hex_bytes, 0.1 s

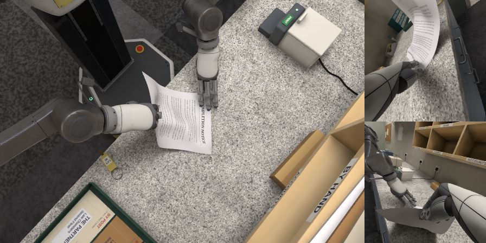R -85 788 218, 21 92 33, 98 -19 -10, 0, tips 17 45 135, 19 57 136, 7 48 68, -11 47 60. L 86 950 382, 25 96 11, 10 -14 99, 40, tips 30 -105 101, 29 -155 104, 5 -166 109, -19 -157 105. Camera 953, -1 97 23, 100 1 0

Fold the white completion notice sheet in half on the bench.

8198597DE8927FF83AFF98008008008008008008008008008008008008008008008008008009E780080080080080080080280E803800800800
